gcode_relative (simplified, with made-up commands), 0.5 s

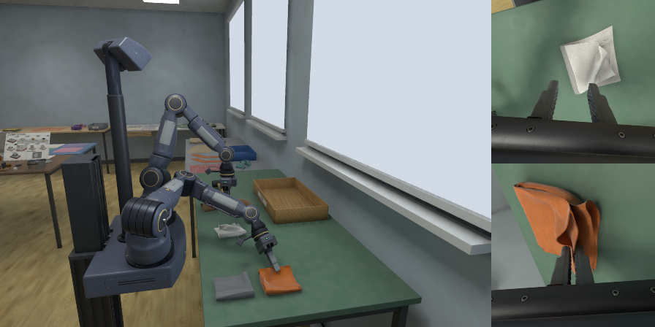R 506 -160 31, 30 -63 -72, 0 75 -66, 5. L 372 185 171, -3 -10 -99, 30 95 -10, 38. Base. Camera 198 -1098 688, 19 95 -25, 98 -20 0

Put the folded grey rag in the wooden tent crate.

T1 G91 G1 X-1.1 Y3.4 Z7.4 A0.0 B0.0 C0.0 S21.7
T2 G91 G1 X0.0 Y0.0 Z0.0 A0.0 B0.0 C0.0 S38.9
